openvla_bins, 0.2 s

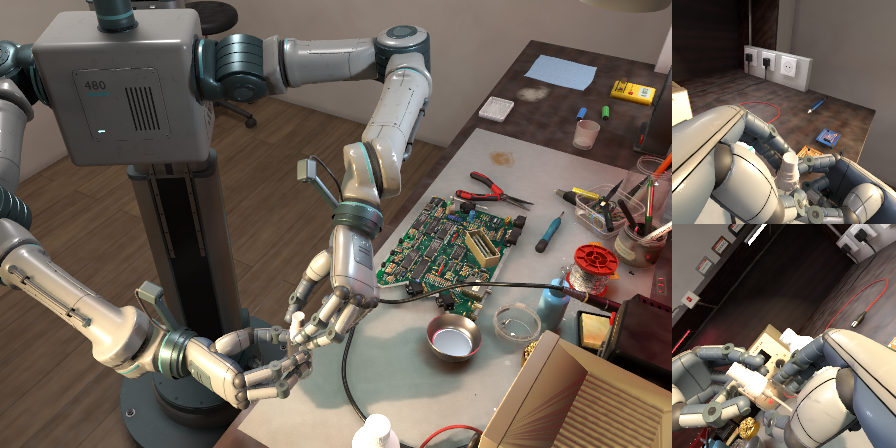R -52 157 715, 93 -25 26, 37 59 -72, 24, tips 15 29 121, 24 68 123, 6 68 122, -8 29 65, -17 31 57. L -43 124 696, -62 76 20, -38 -52 76, 30, tips 15 -25 122, 24 -70 123, 6 -70 123, -9 -31 78, -18 -32 69. Camera 694, 0 -76 -65

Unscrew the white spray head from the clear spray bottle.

128 128 128 130 128 128 27 128 128 128 128 128 128 128 128 128 128 128 128 128 128 128 129 128 128 127 128 128 84 128 128 128 128 128 128 128 128 128 128 128 128 128 128 128
